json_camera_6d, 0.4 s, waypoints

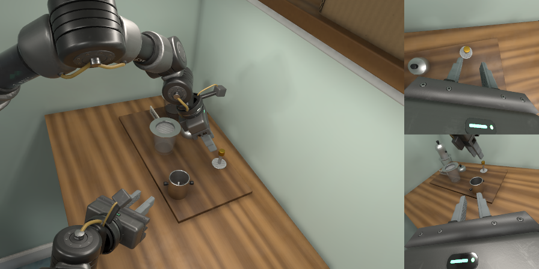R -129 142 691, 34 -25 91, 90 36 -24, 24. L 24 18 886, 39 66 65, 12 66 -74, 40. Camera 710, 13 -75 -65
{"right": {"position": [-0.129, 0.142, 0.691], "rotation": [0.268, -0.899, -0.345, 0.901, 0.361, -0.240], "gripper": 0.024}, "left": {"position": [0.024, 0.018, 0.886], "rotation": [0.915, -0.362, -0.179, 0.117, 0.661, -0.741], "gripper": 0.040}}

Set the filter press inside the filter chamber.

{"right": {"position": [-0.129, 0.142, 0.690], "rotation": [0.268, -0.899, -0.346, 0.901, 0.361, -0.239], "gripper": 0.024}, "left": {"position": [0.056, 0.045, 0.938], "rotation": [0.888, -0.443, -0.123, 0.230, 0.659, -0.716], "gripper": 0.040}}
